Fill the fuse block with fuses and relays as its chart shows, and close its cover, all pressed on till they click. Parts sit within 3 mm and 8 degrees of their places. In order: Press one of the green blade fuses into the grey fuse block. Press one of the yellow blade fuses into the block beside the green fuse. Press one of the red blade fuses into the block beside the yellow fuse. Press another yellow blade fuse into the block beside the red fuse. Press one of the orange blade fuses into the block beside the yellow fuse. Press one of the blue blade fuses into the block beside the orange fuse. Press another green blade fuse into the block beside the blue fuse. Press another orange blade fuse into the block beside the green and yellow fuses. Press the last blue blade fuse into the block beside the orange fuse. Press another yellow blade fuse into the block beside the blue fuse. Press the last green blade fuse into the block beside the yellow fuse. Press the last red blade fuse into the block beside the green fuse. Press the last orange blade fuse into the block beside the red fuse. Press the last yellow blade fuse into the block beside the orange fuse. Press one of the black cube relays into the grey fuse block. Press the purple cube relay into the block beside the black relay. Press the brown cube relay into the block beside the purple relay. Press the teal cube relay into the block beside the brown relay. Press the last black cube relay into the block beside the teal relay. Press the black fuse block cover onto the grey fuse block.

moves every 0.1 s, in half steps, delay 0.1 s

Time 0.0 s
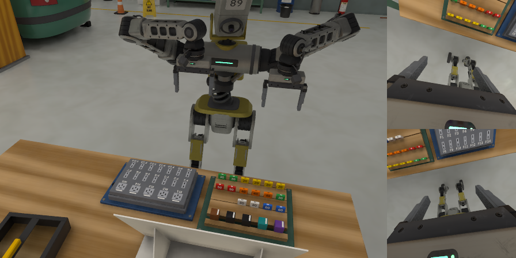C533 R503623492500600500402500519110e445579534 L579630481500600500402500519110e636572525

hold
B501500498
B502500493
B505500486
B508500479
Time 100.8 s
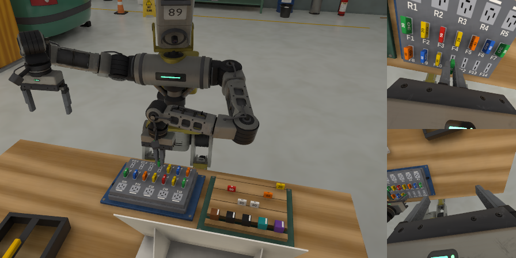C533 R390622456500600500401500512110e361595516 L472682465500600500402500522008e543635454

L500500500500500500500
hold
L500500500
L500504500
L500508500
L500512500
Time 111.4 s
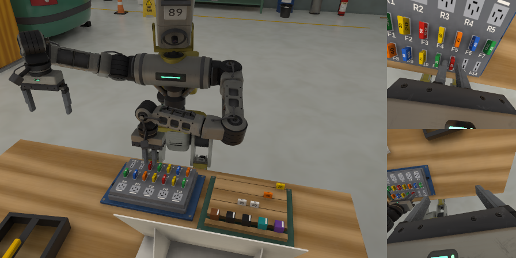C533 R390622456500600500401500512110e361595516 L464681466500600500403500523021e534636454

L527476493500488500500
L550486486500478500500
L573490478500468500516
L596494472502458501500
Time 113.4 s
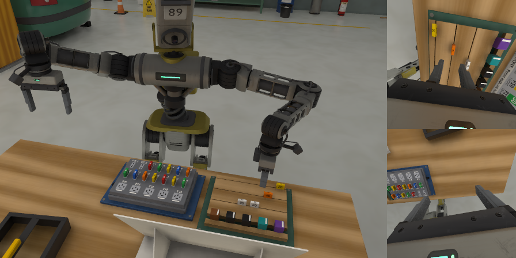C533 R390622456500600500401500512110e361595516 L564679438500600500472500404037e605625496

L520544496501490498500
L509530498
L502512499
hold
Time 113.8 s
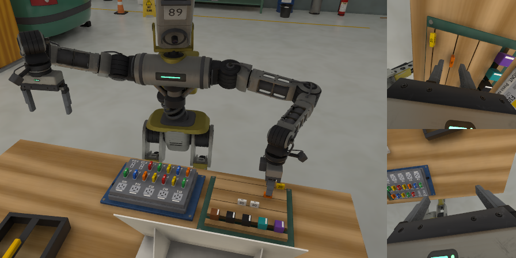C533 R390622456500600500401500512110e361595516 L568686437500600500478500402037e606626498

hold
L498516499
L498534499
L500536500
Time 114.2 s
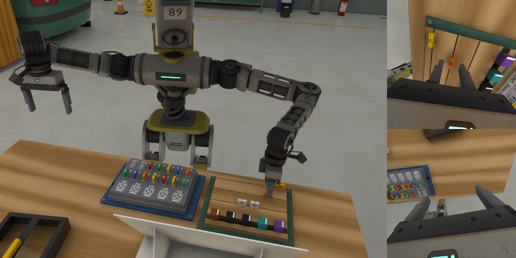C533 R390622456500600500401500512110e361595516 L568688437500600500478500403037e606627498

L500528500499500502463
L500514500
L500506500500500500500
L500500500
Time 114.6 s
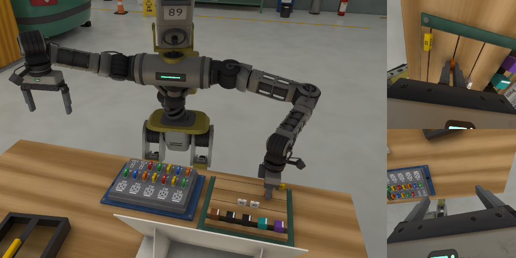C533 R390622456500600500401500512110e361595516 L568693437500600500478500403008e606628498

L500498500
L500486500
L500470500
L500452500
L498442501
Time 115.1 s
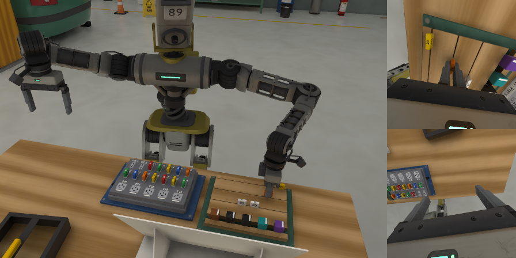C533 R390622456500600500401500512110e361595516 L568690437500600500478500403008e606627498

L486438504500506500500e501480496
L471444508500512500500e495486488
L445456515500522500500e490496478
L422470525502532501500
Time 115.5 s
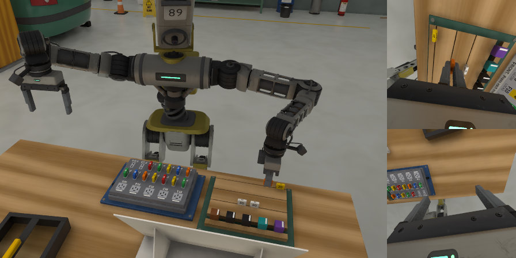C533 R390622456500600500401500512110e361595516 L565678438500600499474499404008e606624497

L397482530500542500500
L380490533500548500500
L373496535500550500500
L375500536502550501500e438512421
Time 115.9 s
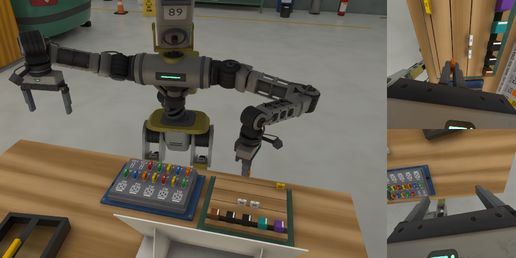C533 R390622457500600500401500512110e361595516 L544673444500600500447500415008e601626487

L374502537502550501500
L372500537500550500500
L372500537499550502500
L375500536499550502500
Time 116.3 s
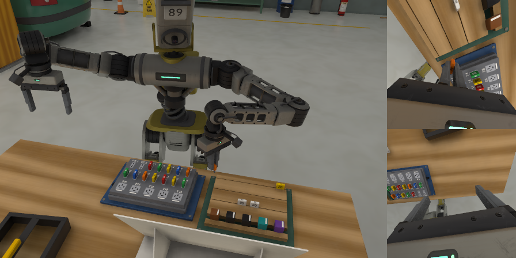C533 R390622456500600500401500512110e361595516 L517673451501600500419501441008e585629470

L375500536500550500500
L373500535500550500500
L373500535499552502500
L375500536499550502500e374492475
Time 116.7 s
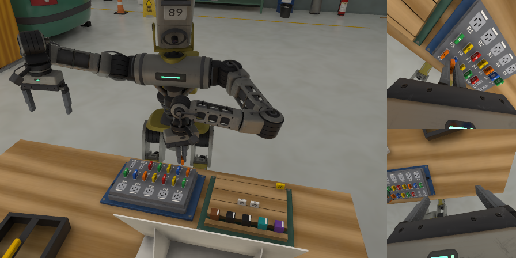C533 R390622456500600500401500512110e361595516 L489673459501600500403501475008e559632457

L383502534499546502500
L397506530501540502500
L420516522501532502500
L441526516500524500500
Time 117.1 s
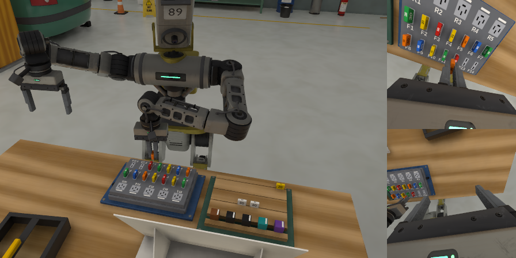C533 R390622456500600500401500512110e361595516 L464674466500600500400500509008e534631453

L462538509500516500500
L477542506499508502500
L491528502499504502500
L498510501
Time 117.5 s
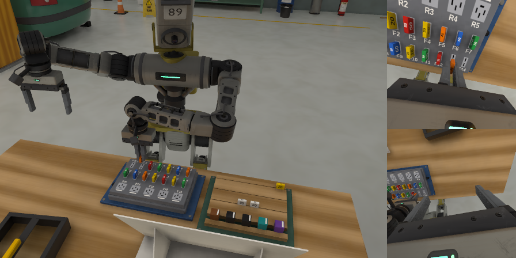C533 R390623456500600500401500512110e361595516 L455681468500600500402500522008e525634455

hold
hold
hold
L500504500
L500510500
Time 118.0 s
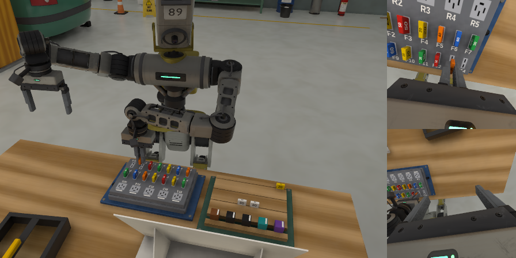C533 R390622456500600500401500512110e361595516 L455682469500600500403500523008e525634455

L500512500
L500510500
L500510500
L500512500
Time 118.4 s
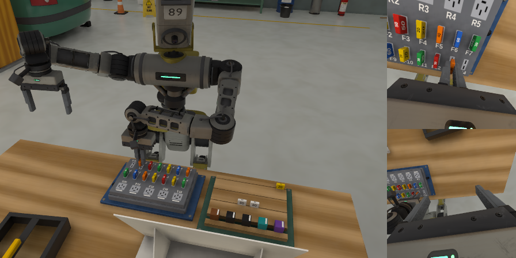C533 R390622456500600500401500512110e361595516 L455684469500600500403500523008e525635455

L500516500
L500514500
L500514500
L500518500
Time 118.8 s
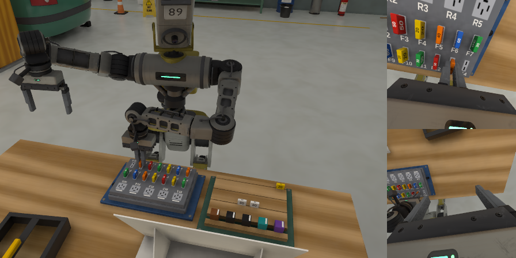C533 R390622457500600500401500512110e361595516 L455686469500600500403500523008e525636455

L500522500
L500524500
hold
hold
hold
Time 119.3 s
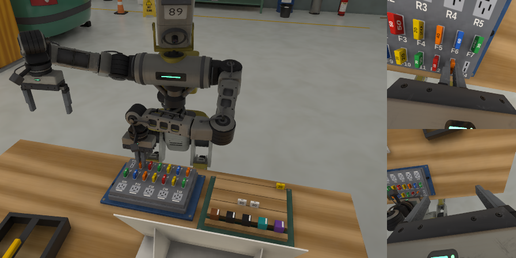C533 R390622457500600500401500512110e361595516 L455687469500600500403500523008e525637456

L500508500
L500502500500500500513
L500500500
hold
hold
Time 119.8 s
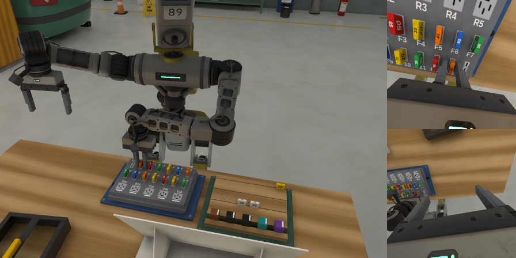C533 R390622456500600500401500512110e361595516 L455687469500600500403500523021e525637456

L500498500
L500490500
L500478500
L500464500
L502456501
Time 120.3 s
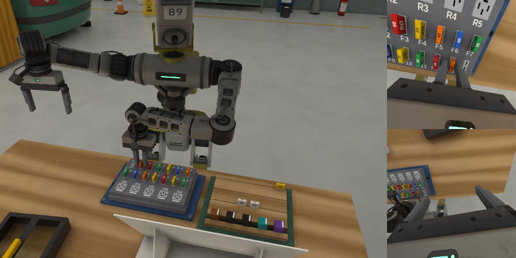C533 R390622456500600500401500512110e361595516 L455685469500600500403500523021e525636455

L513464498500494500500
L529478494500488500500e525484493
L555486489500480500500
L579490486500472500516
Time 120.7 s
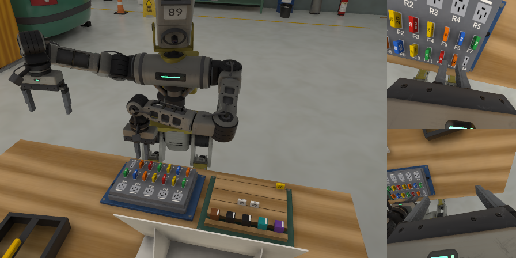C533 R390623456500600500401500512110e361595516 L458678468500600500402500518021e528632454

L603496483502464501500
L618498481502458499500
L625500479501456498500
L627500480501454498500
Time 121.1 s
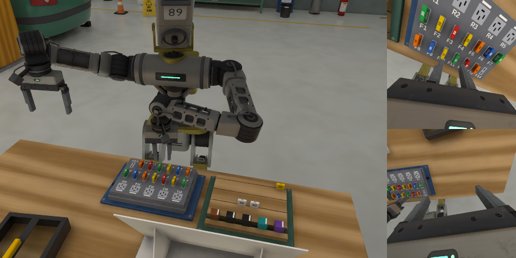C533 R390622456500600500401500512110e361595516 L479676465499600500400499493037e549633454

L627502480500454500500
L628500478500456500500e627486563
L628500478501456498500e620478573
L626500477501454498500
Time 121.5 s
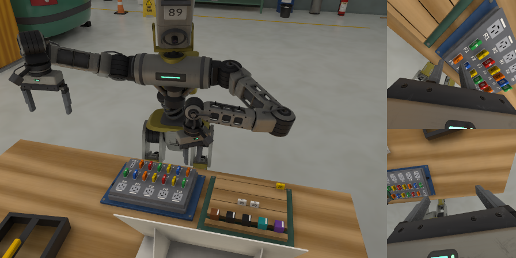C533 R390622456500600500401500512110e361596516 L506676460499600500408499460037e577632465

L625500479501454498500
L627502480501456498500
L628500478500456500500
L627500480500454500500
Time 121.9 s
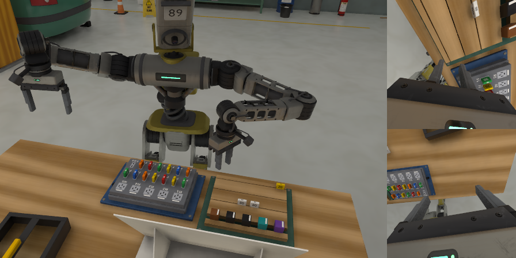C533 R390622456500600500401500512110e361596516 L537676455500600500429500429037e602626491

L625500479501454498500
L623502478501456498500
L615504478500460500500
L603508483500464500500
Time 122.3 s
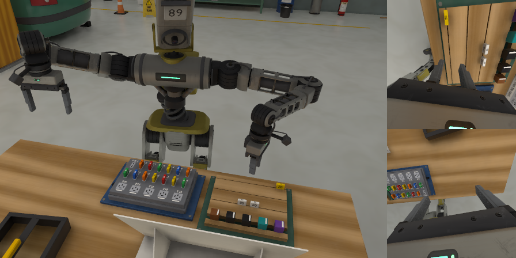C533 R390622456500600500401500512110e361596516 L560676451500600500453500412037e609622505

L579516486501472498500
L559528491501478498500
L537540494498486499500
L522544496498492499500
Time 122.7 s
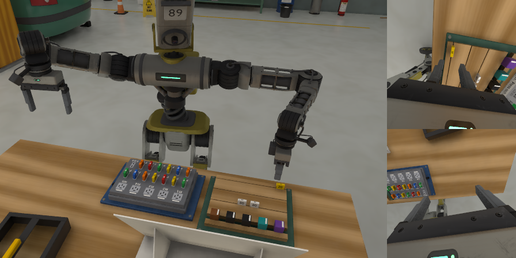C533 R390622456500600500401500512110e361596516 L578680448500600501474501403037e611620512

L511530499
L502512499
hold
hold
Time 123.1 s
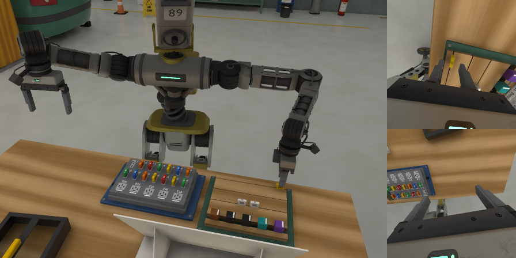C533 R390622456500600500401500512110e361596516 L582686448500600500477500403037e611620513

hold
hold
L498498499
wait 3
L501518498
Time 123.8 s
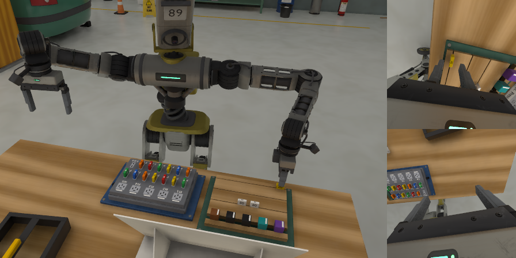C533 R390622456500600500401500512110e361596516 L581686448500600500477500403037e611620513

L501536498
L500538500
L500528500500500500463
L500514500
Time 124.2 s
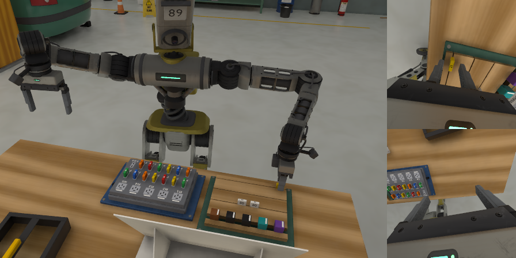C533 R390622456500600500401500512110e361596516 L581691448500600500477500403037e611621512

hold
hold
L500498500
L500488500
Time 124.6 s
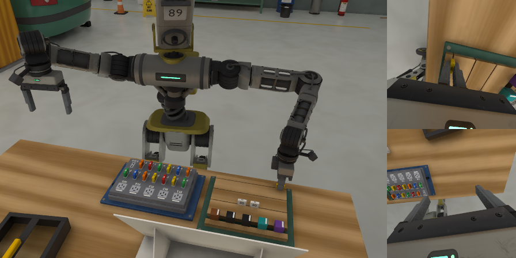C533 R390622456500600500401500512110e361596516 L581693448500600500477500403008e611621511

L500472500
L500452500
L498440501
L487438502500504500500
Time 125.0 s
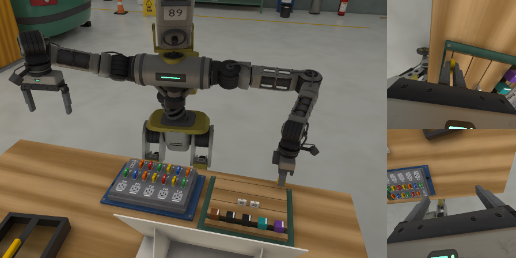C533 R390622456500600500401500512110e361596516 L581686448500600500477500403008e611620512

L472444504500510500500
L447456509500518500500
L423470513502524501500
L401482516502532499500e490510451
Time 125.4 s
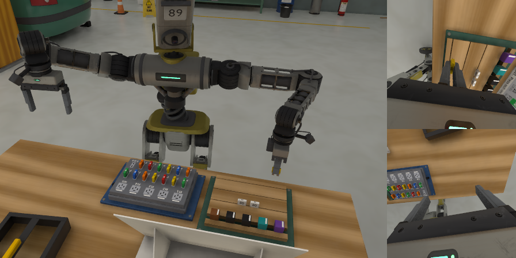C533 R390622456500600500401500512110e361596516 L573675449500600499468499405008e611620512

L385492520500538500500e483512439
L379498520500540500500
L379500522500540500500
L377500520499542502500
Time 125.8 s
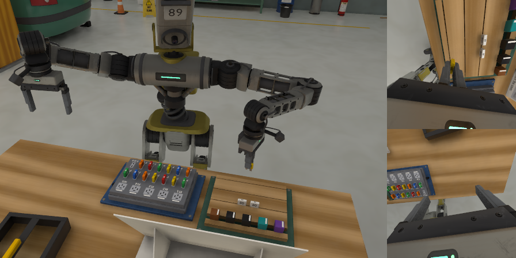C533 R390623457500600500401500512110e361596516 L548673453501600500443500418008e607623499

L377500522501542502500
L377500522502540501500
L377500522500540500500e410516404
L379500520499540502500e400510414
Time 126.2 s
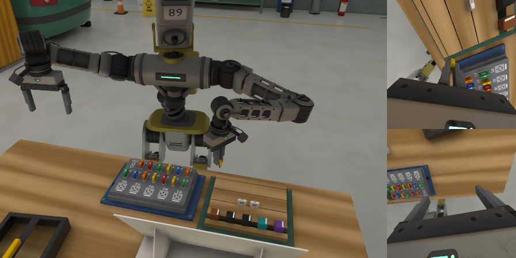C533 R390622456500600500401500512110e361595516 L522673458500600500421500439008e593629478

L379498520499540502500
L377500522500540500500
L377500522500542500500e377498442
L377500522499542502500e378478455
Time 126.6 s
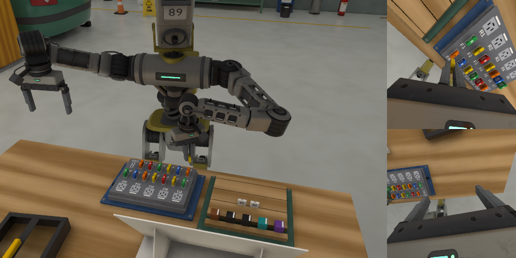C533 R390622456500600500401500512110e361595516 L495673462501600500406501465008e569631460

L379500520499540502500e378474468
L379500520499540502500e379484480
L379500520501540502500
L388502519501538502500
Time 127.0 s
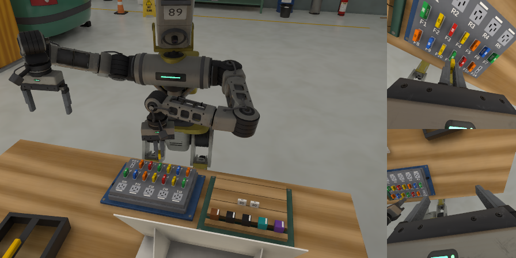C533 R390623456500600500401500512110e361595516 L469673466501600500400501495008e542627453

L401506516499534502500
L421516512499526502500
L441526509499518502500
L463538506499512502500
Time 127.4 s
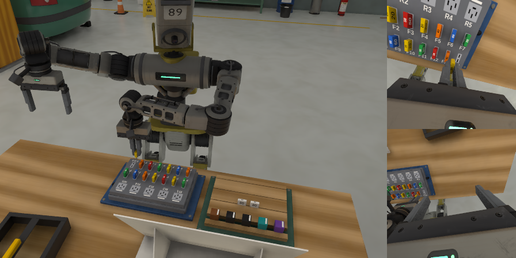C533 R390622457500600500401500512110e361595516 L450675470501600500402500518008e521627455

L479542502499508502500
L492528500
L498510501
hold
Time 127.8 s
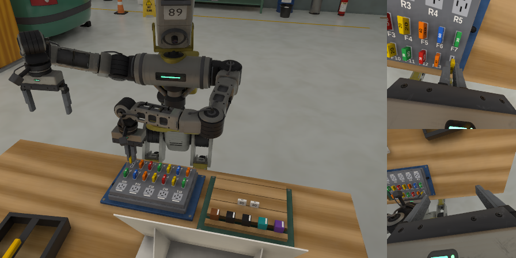C533 R390622456500600500401500512110e361595516 L446682470500600500403500522008e516631456

hold
L501502498
L500508500
L500510500
L500510500
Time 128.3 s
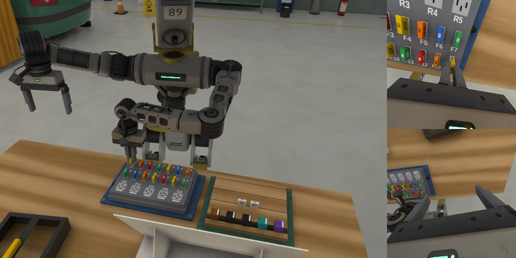C533 R390622456500600500401500512110e361595516 L446683471500600500403500522008e516631456

L500510500
L502512501
L500516500
L500520500
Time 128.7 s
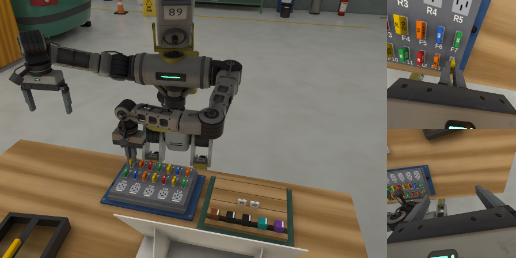C533 R390622457500600500401500512110e361595516 L446684471499600500403499522008e516632457

L500524500
L500528500
L500534500
L499502498
L500500500
hold
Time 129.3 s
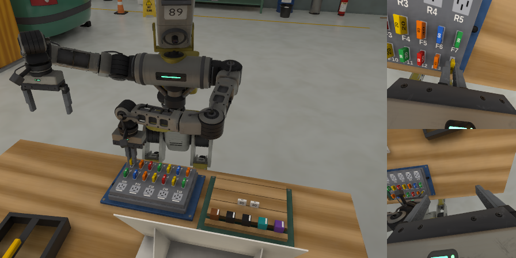C533 R390623457500600500401500512110e361595516 L446684470500600500403500522008e516632457

L500502500
hold
hold
L500502500
hold
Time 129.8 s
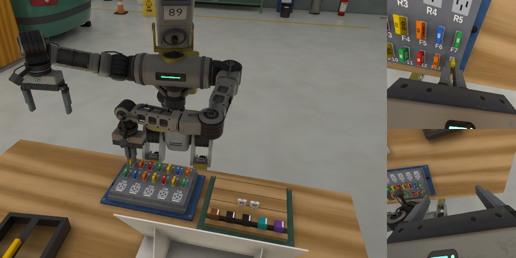C533 R390622457500600500401500512110e361595516 L446684471500600500403500522008e516632457

L500506500
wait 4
L502508501
L501506498
L499506498
L498504499
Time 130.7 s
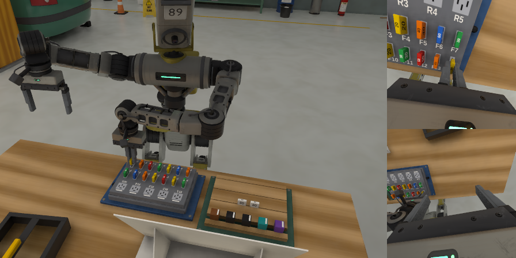C533 R390622457500600500401500512110e361595516 L446684471500600500403500522008e516632457

L499506502500500500500
hold
L500506500
L500506500
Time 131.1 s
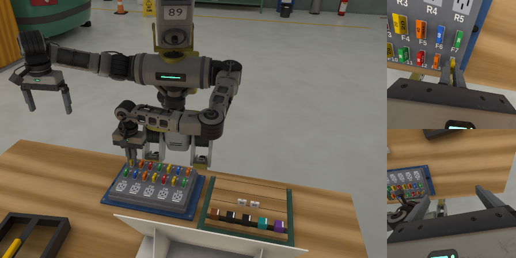C533 R390622456500600500401500512110e361595516 L446685471500600500403500522008e516632457

L500508500
hold
L500508500
L500510500
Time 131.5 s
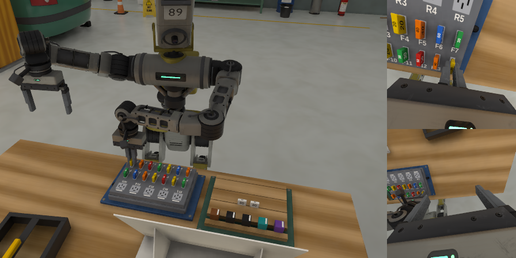C533 R390622456500600500401500512110e361595516 L446686471500600500403500522008e516633457

L500512500
L500514500
L500516500
L500518500500500500500
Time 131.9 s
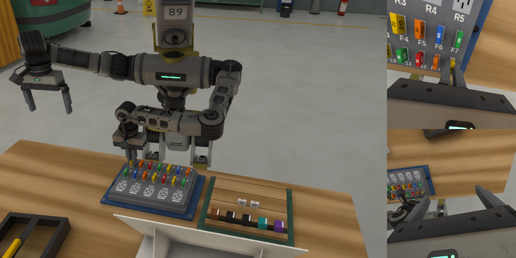C533 R390622457500600500401500512110e361595516 L446686471500600500403500522008e516633457

L500520500
L500516500
L501518498498500499500
L501520498
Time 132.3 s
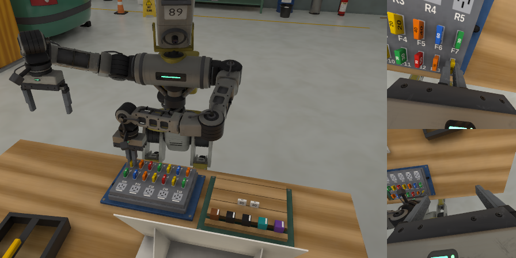C533 R390622457500600500401500512110e361595516 L446687471500600499403500522008e517634457

L501522498
R499502498 L502524499
L502524499501500498500
hold
L499502498500500500500
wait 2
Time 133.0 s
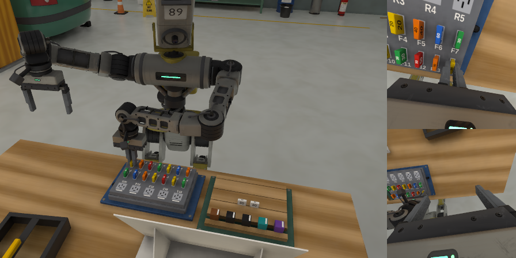C533 R390623457500600500401500512110e361596516 L446687471500600499403500523008e516634457

hold
hold
L500500500500500500500
hold
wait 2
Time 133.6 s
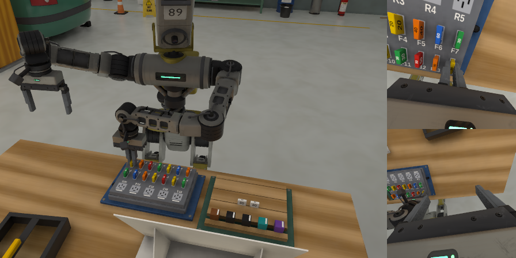C533 R390622456500600500401500512110e361595516 L446687471500600499403500523008e516634457

hold
L500500500500500500513
hold
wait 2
L500496500
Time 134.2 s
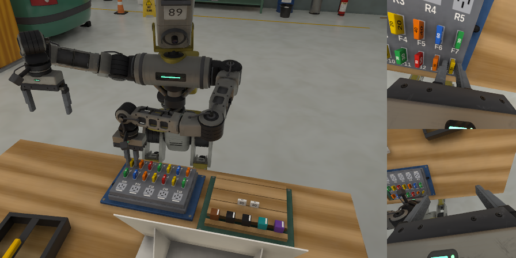C533 R390622456500600500401500512110e361595516 L446687471500600499403500523021e517634457

L499486498
L499474498
L500460500
L507460498500496500500
